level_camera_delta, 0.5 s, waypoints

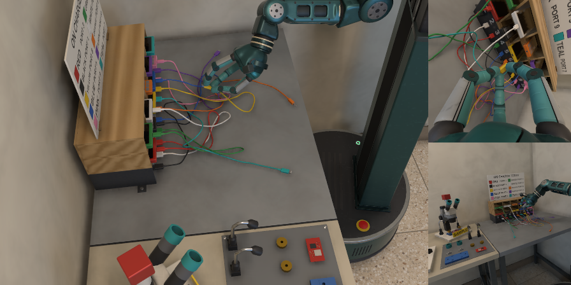R -55 897 908, -82 54 -20, -44 -38 81, 11, tips 0 -8 152, 19 11 155, -9 5 153. Base. Camera 1058, -5 78 62, 100 6 0

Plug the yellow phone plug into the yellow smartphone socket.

R401493518500512522489t500508496i495497498m506497497 B500500500
